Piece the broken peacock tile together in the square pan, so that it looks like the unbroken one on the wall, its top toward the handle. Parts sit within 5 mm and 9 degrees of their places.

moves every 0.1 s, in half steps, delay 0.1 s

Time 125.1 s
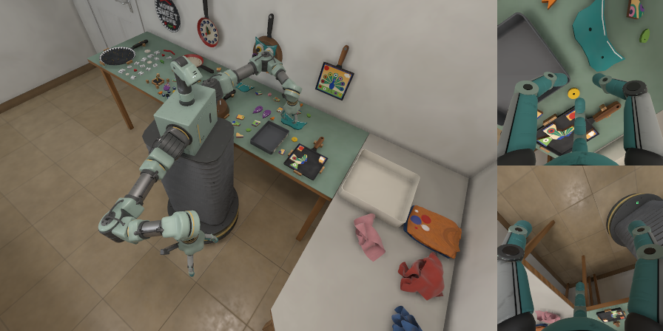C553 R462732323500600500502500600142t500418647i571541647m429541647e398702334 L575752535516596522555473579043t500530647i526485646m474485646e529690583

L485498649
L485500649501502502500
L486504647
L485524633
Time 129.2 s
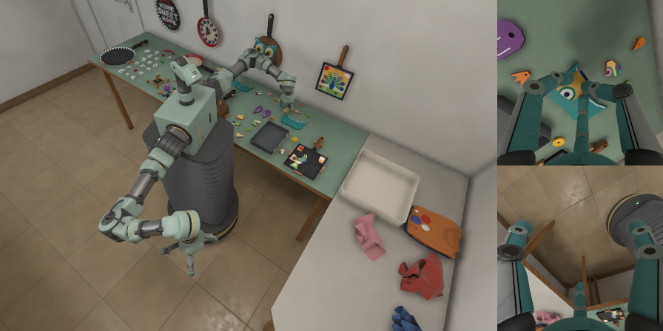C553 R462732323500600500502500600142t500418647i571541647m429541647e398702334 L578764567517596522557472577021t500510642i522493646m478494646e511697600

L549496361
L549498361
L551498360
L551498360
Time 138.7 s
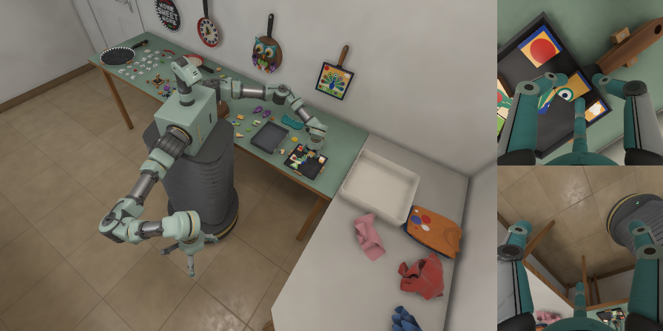C553 R462732323500600500502500600142t500418647i571541647m429541647e398702334 L609776487516597520561474575042t500529646i525485647m475485647e552703525

L491444524t500504500i504498500m496498499
L480442556499498498500t500507500i506497500m494497499
L468452587m495497500
L458470619500496500500
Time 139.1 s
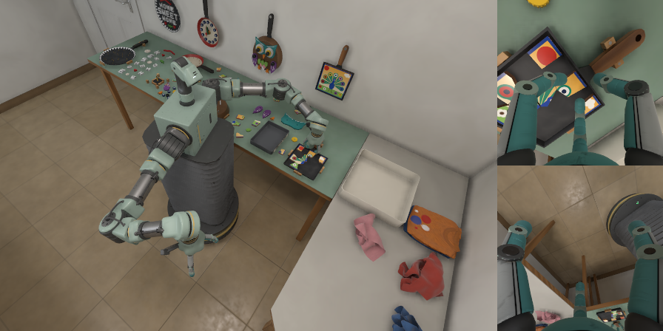C553 R462732323500600500502500600142t500418647i571541647m429541647e398703334 L607766492517596520560474576051t500534646i529484646m471483646e550696536

L452486637500496500500
L449494648501494502500
L447498649
L448498650500496500500
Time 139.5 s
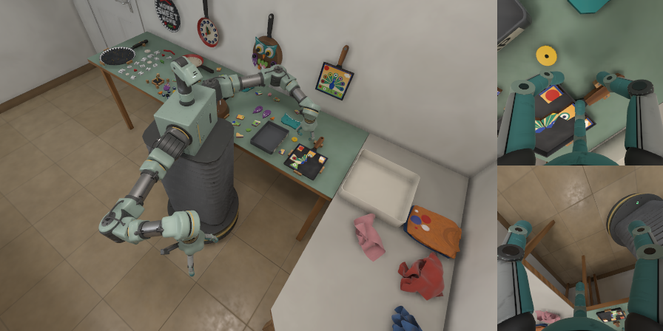C553 R462732323500600500502500600142t500418647i571541647m429541647e398703334 L599764513517596521558473577055t500536646i531483646m470482647e546694555

L448498650500496500500
L448498650500494500500
L448498650
L446500650501494502500
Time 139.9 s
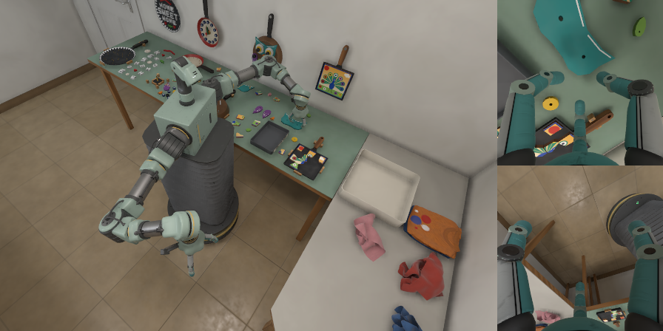C553 R462732323500600500502500600142t500418647i571541647m429541647e398702334 L589763544516596521556474579055t500536646i531483646m470482647e529695584

L448498650
L447498649502494499500
L448498650502496499500
L446498650502494499500
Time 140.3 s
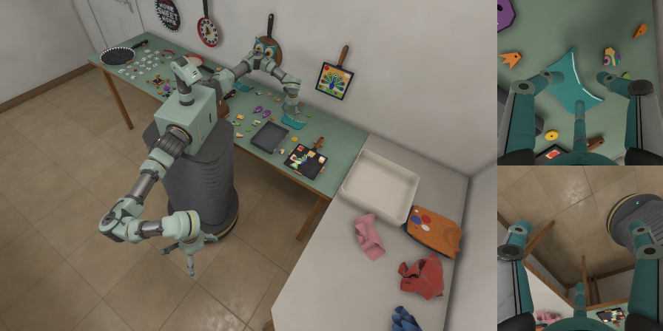C553 R462732323500600500502500600142t500418647i571541647m429541647e398702334 L581764568515596522554473580055t500536646i531483646m470482647e516697597

L447498649
L449498643500494500500
L452502634
L459508614502496499500
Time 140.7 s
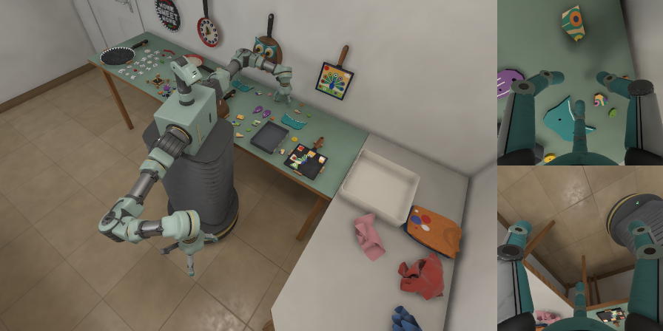C553 R462732324500600500502500600142t500418647i571541647m429541647e398702334 L571764594515596522551473581055t500536646i531483646m470482647e497702608

L465516593503496501500
L477524563e472514508
L486528539e485514502
L493522516
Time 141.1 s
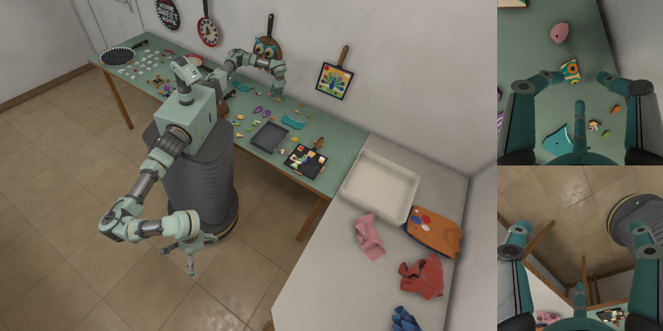C553 R462732324500600500502500600142t500418647i571541647m429541647e399702334 L565767613514596523549473583055t500536646i531483646m470482647e487706611

hold
hold
hold
hold
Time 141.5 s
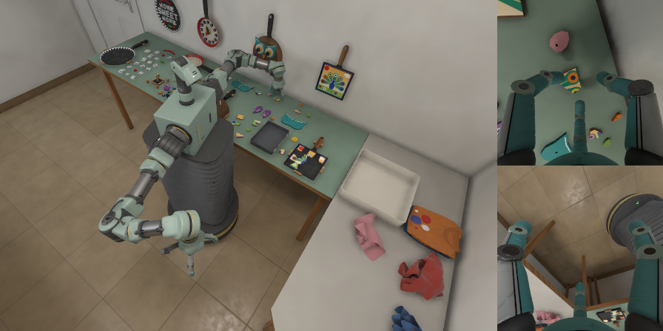C553 R462732324500600500502500600142t500418647i571541647m429541647e399702334 L564770615514596524549472583055t500536646i531483646m470482647e487707612

hold
hold
L499498498
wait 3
L500506500
L501516502
L502524503
L503526505
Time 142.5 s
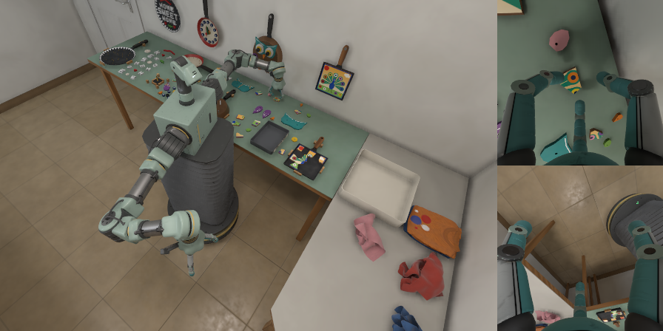C553 R462732324500600500502500600142t500418647i571541647m429541647e398702334 L565772614514596524549473583055t500536646i531483646m470482647e487707611

L503526505
L500522504t500496500i497502500m504503500
L499514503t500488500i490506500m511507500
L498506501
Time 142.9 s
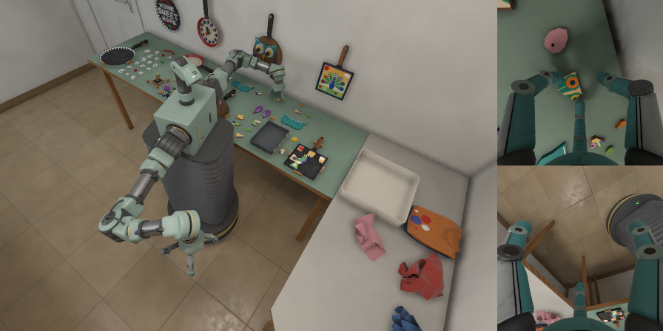C553 R462732324500600500502500600142t500418647i571541647m429541647e398702334 L565776615514596524549472583054t500535646i530483646m470482647e488707611

L500502500t500498500i498501500m503502499
Lt500500499i494502498m506502497
Lt500496497i488504495m511504494
Lt500492496i485506494m514506494
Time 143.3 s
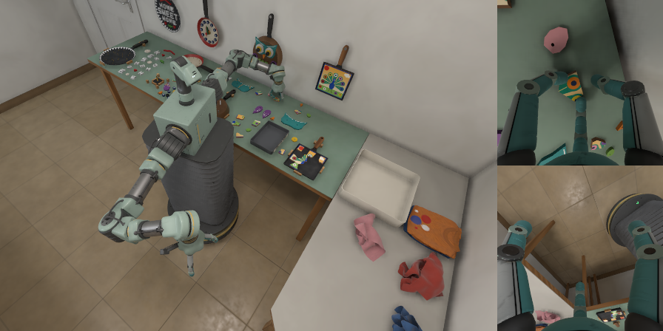C553 R461732323500600500502500600142t500418647i571541647m429541647e398702334 L565777615514596524549473583041t500527646i527487647m475487647e489706611

hold
Lt500498499i486504495
hold
hold
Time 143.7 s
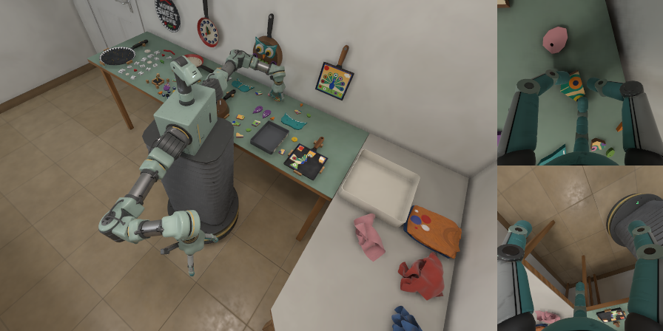C553 R462732324500600500502500600142t500418647i571541647m429541647e398702334 L566777615514596524549473583035t500520643i527490646m474491646e489706611

L497492499
L497486499
L495474496
L494464494
L493456492
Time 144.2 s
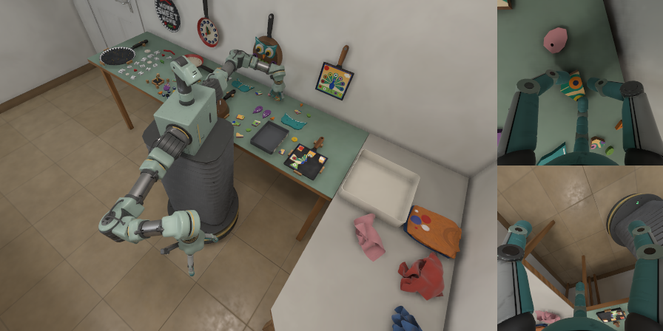C553 R462732324500600500502500600142t500418647i571541647m429541647e398702334 L565776615514596524549472582035t500520643i527490646m474491646e488706611

L495456496
L496468498
hold
hold
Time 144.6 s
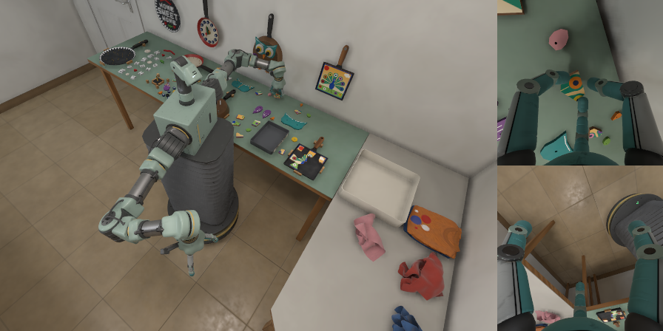C553 R462732324500600500502500600142t500418647i571541647m429541647e398702334 L565769614514596524549472583035t500520643i527490646m474491646e487706611

hold
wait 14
L498482501
L499464498
L500440488499498498500
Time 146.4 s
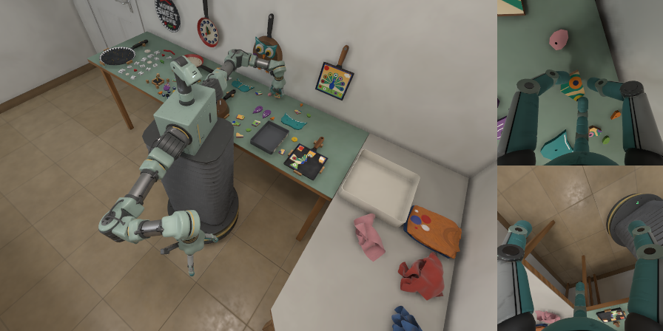C553 R462732324500600500502500600142t500418647i571541647m429541647e398702334 L565768614514596524549472583035t500520643i527490646m474491646e487706611

L503428475497492499500
L508430444497484499500
L515440409498478501500
L520462378498472501500
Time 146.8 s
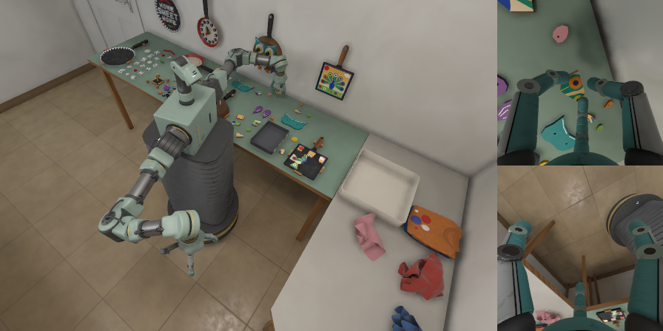C553 R462732324500600500502500600142t500418647i571541647m429541647e398702334 L566757610514596523545473585035t500520643i527490646m474491646e489705611

L526480361497470502500
L526494353497468502500
L525498352496468500500e596462442
L524498350497466499500e597468437
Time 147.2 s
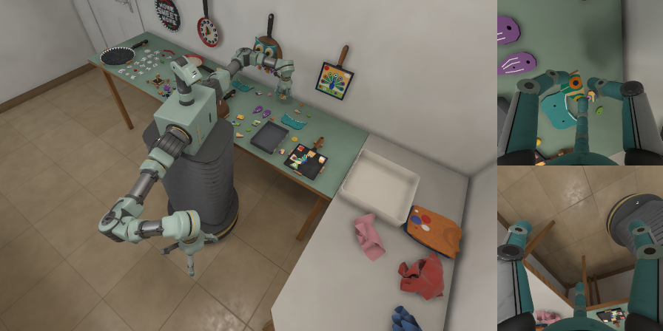C553 R462732323500600500502500600142t500418647i571541647m429541647e399702334 L570752586509597524530475592035t500520643i527490646m474491646e503700605

L525496352497466499500e598472427
L524498350497466502500e599482417
L525498352498468501500e597484406
L527498351498468501500e594488396
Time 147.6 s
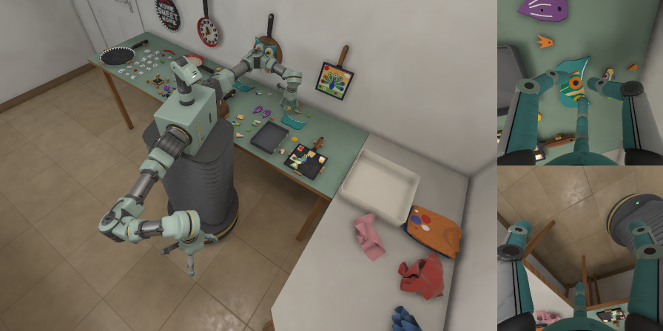C553 R462732323500600500502500600142t500418647i571541647m429541647e398702334 L575752556503597524507476597035t500520643i527490646m474491646e525694588

L527496351497468499500
L526496353497466499500
L526498353500466500500
L525498352500468500500
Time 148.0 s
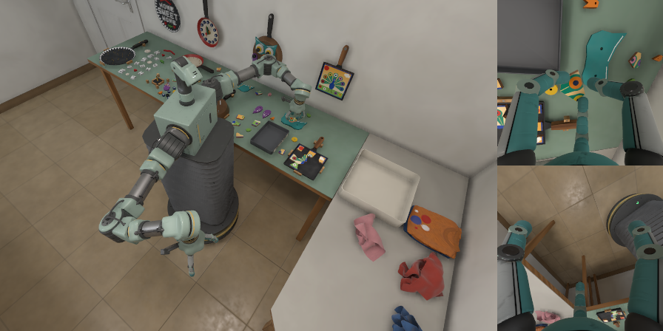C553 R462732323500600500502500600142t500418647i571541647m429541647e398702334 L580752532499597523490477597035t500520643i527490646m474491646e537693573

L525498352500468500500
L524504354500468500500
L525514359502468499500
L521540380502468499500
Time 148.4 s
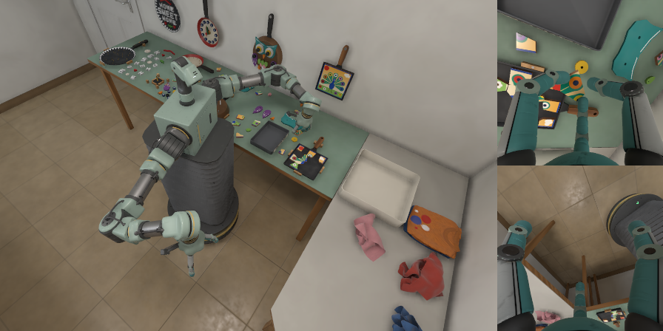C553 R462732323500600500502500600142t500418647i571541647m429541647e398702334 L585752504493597523470476592035t500520643i527490646m474491646e548693548

L516562406502468499500
L511578444503470501500
L506576471502474499500
L501562490502482499500
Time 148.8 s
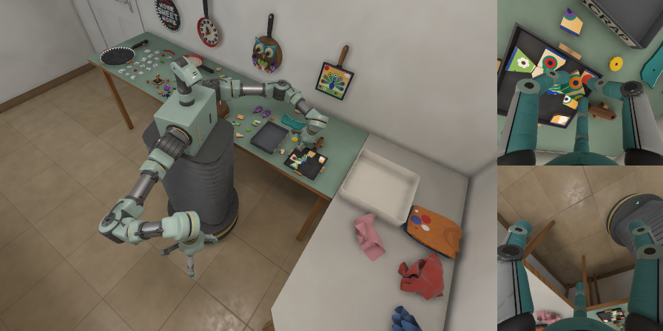C553 R462732323500600500502500600142t500418647i571541647m429541647e398703334 L588762485488596524452473584035t500520643i527490646m474491646e551701527

L499544498501488497500
L498524501
L499508503
hold
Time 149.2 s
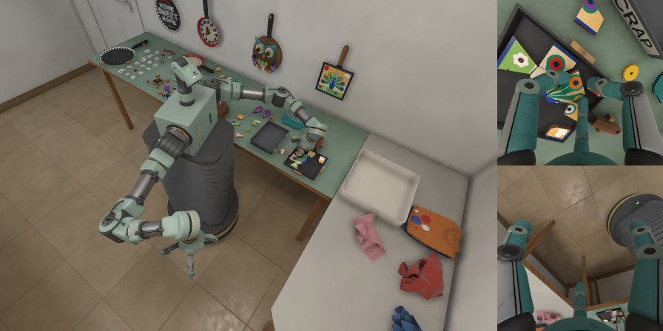C553 R462732323500600500502500600142t500418647i571541647m429541647e398703334 L589772484486596523445473579035t500520643i527490646m474491646e551708524

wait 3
L498498504
L496498505
hold
hold
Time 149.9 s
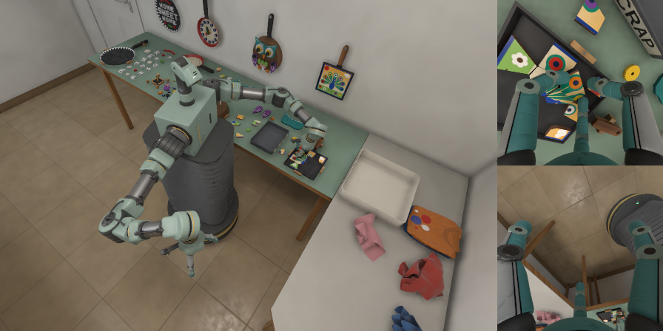C553 R462732323500600500502500600142t500418647i571541647m429541647e398703334 L589772484486596523445473579035t500520643i527490646m474491646e551708525

hold
hold
L499496503
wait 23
L499500503499500503500
L502504503498500504500
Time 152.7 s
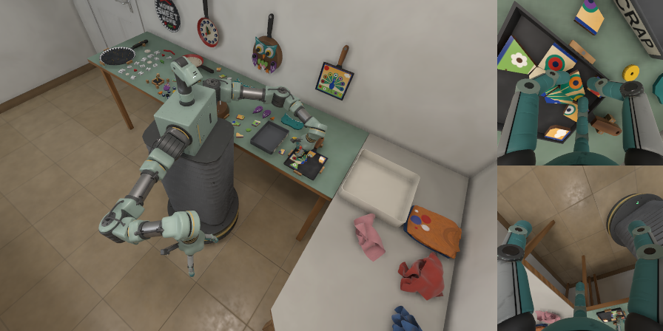C553 R462732323500600500502500600142t500418647i571541647m429541647e398702334 L589772484486596523445473579035t500520643i527490646m474491646e551708524

L502506503
L499506503
L498504501
L497502502
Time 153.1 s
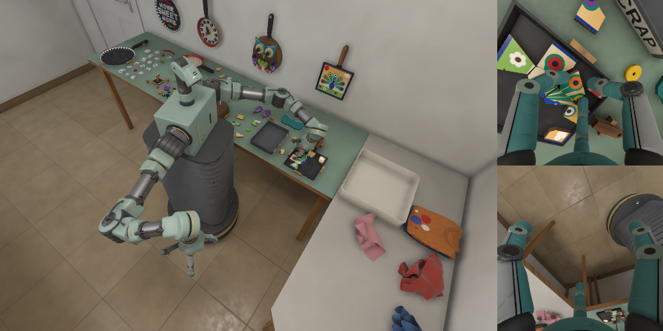C553 R462732323500600500502500600142t500418647i571541647m429541647e398702334 L589773484485596522445473579035t500520643i527490646m474491646e551709524

L499502503
L499504503
L500506500
L498506497
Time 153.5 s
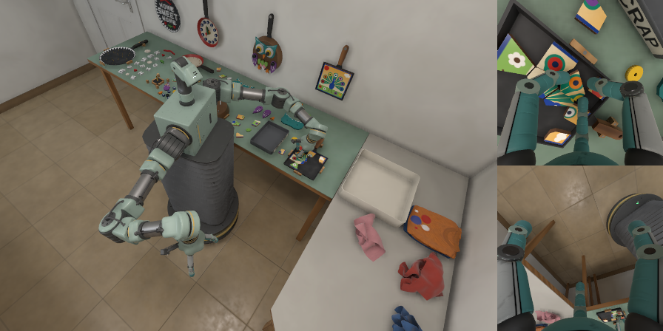C553 R462732323500600500502500600142t500418647i571541647m429541647e398702334 L589774484485596522445473579035t500520643i527490646m474491646e551709524

hold
hold
hold
hold
hold
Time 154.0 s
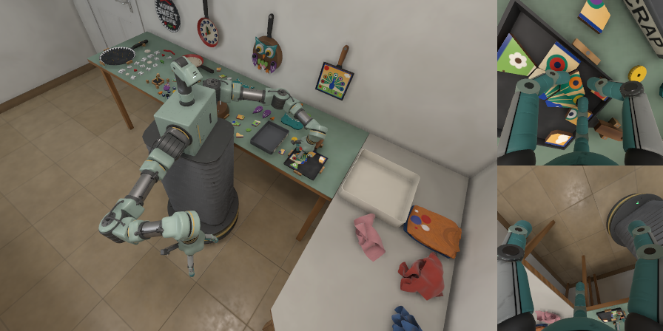C553 R462732323500600500502500600142t500418647i571541647m429541647e398702334 L589775483485596522445473579035t500520643i527490646m474491646e551710523

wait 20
Li487504495m514504495
L496498505t500501501i488503496m512503496
L495498508t500507502i495499498m504499498
L494498509t500512503i502495500m497494500
Lt500512503i504494501m495493501
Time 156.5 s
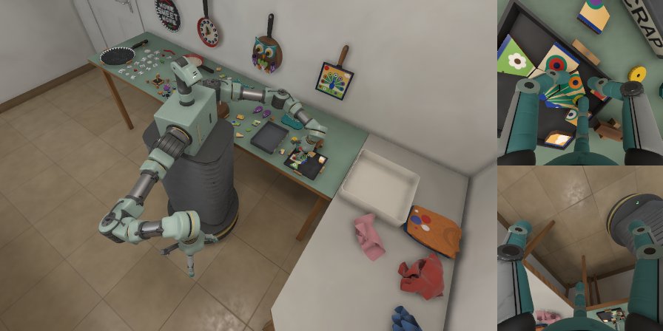C553 R462732323500600500502500600142t500418647i571541647m429541647e398702334 L589775484485596522445473579036t500522644i527490646m474492646e551710524

Li504493501m495492501
L498496504i502496501m497495501
L498488504
L499476505
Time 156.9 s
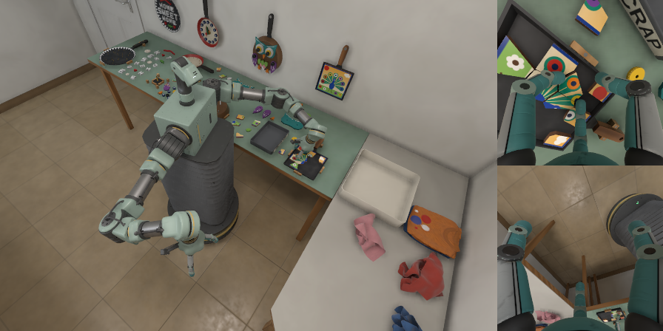C553 R462732323500600500502500600142t500418647i571541647m429541647e398702334 L588775484485596522445473579052t500534647i530483646m470483646e551710524

L499460510
L500448523t500499500
L503448552t500496499i495503499m505503499
L506456583500502500500t500498500i498501500m502501500
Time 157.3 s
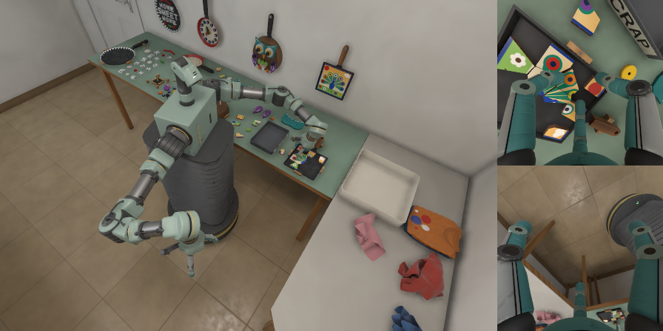C553 R462732323500600500502500600142t500418647i571541647m429541647e398702334 L589768487485596522445473579052t500534647i530483647m470483647e551704528

L511472615t500496499i495503499m505503499
L512484633500504500500t500501500i501499500m499500500
L514494646500504500500m499500500
L511496650501504502500
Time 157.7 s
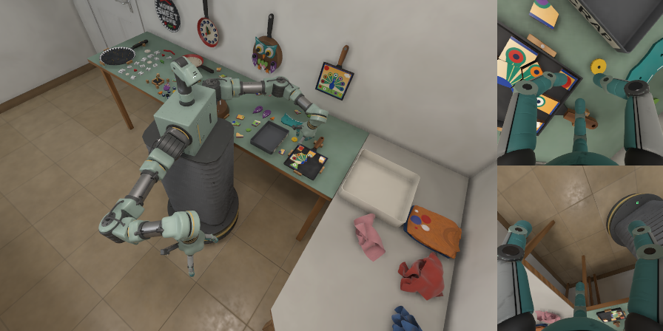C553 R462732323500600500502500600142t500418647i571541647m429541647e398702334 L590764503485596523446473580045t500530646i526485646m473485646e550701541

L512496652501504502500
L514498651500504500500
L515498652500504500500
L514498651500504500500
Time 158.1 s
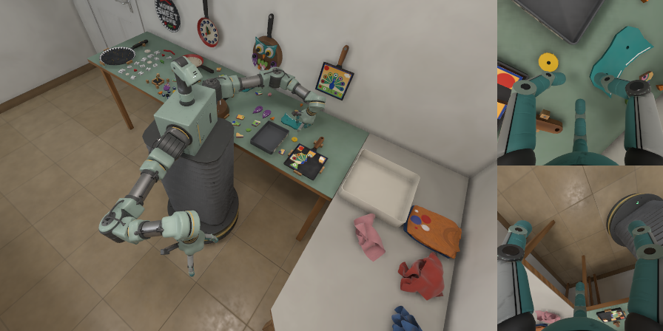C553 R462732323500600500502500600142t500418647i571541647m429541647e398703334 L593764530485596523448473581049t500532646i528484646m472484646e545700559

L514498651500504500500
L513498649500504500500
L511500643502504499500
L510502632502506499500
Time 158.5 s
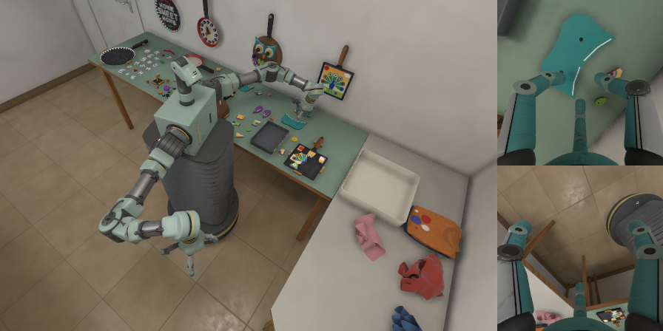C553 R462732323500600500502500600142t500418647i571541647m429541647e398702334 L596764561486596523451473583049t500532646i528484646m472484646e538699572

L510508613
L506516592500504500500
L504526561
L502530534
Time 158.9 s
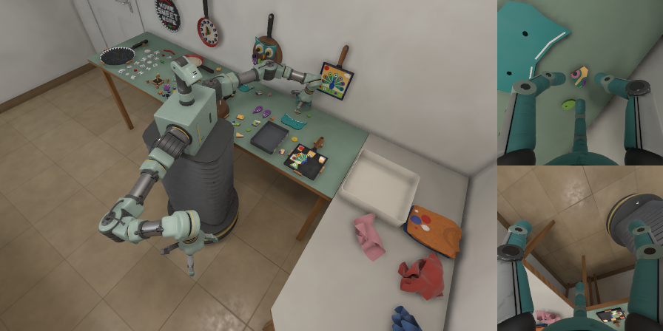C553 R462732323500600500502500600142t500418647i571541647m429541647e398702334 L598765579486596523453473584049t500532646i528484646m472484646e536701575

L499522514
hold
hold
hold
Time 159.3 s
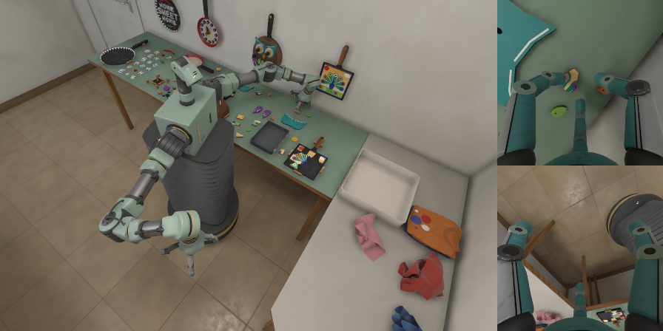C553 R462732323500600500502500600142t500418647i571541647m429541647e398702334 L598770584486596523453473584049t500532646i528484646m472484646e536703575

hold
hold
L499498498
L498498497
hold
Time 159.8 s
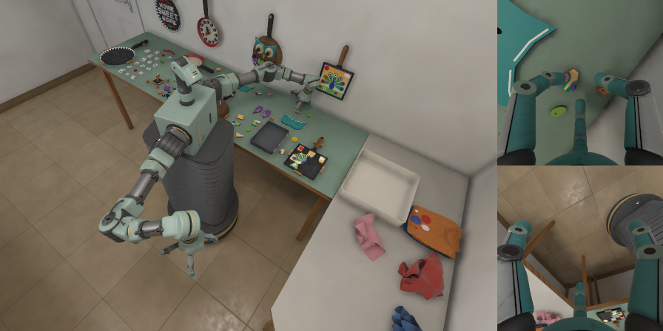C553 R462732323500600500502500600142t500418647i571541647m429541647e398702334 L598770583487596524453473584049t500532646i528484646m472484646e536703575

hold
hold
L498506501500502500500
L499516503
L499526503502504499500
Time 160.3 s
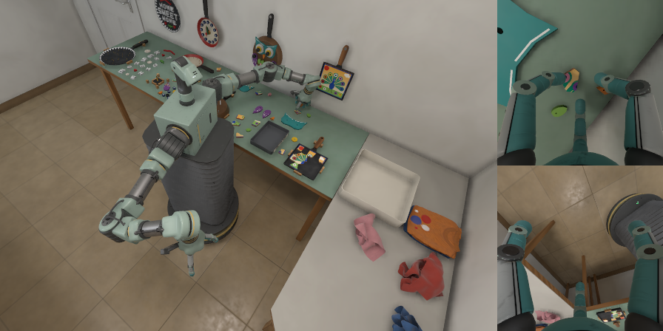C553 R462732323500600500502500600142t500418647i571541647m429541647e398702334 L598770583487596524454473584049t500532646i528484646m472484646e536704574

L499528503
L498526501
L498520501500500500500t500497500i497502500m503501500
L498514501t500489500i491506500m510505500
